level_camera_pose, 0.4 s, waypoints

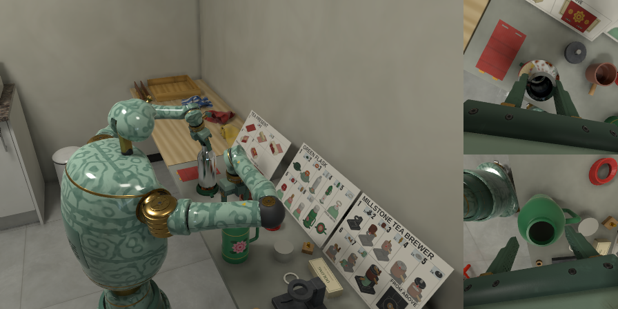R 22 892 1119, 1 100 1, 87 -1 49, 80. L -113 894 1563, 26 94 22, 64 0 -77, 43. Base. Camera 1908, 1 51 86, 100 -1 0
R505723530501600501587499549080 L472723641526594522564500423043 B500500500

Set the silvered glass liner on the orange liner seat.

L472726641526594522564500423034
